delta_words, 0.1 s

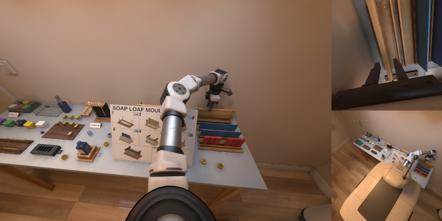R 292 519 587, -1 100 -1, -9 -1 -100, 36. Base. Camera 1486, 0 68 73, 100 0 0

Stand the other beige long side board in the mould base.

R down 23 tipaway 0
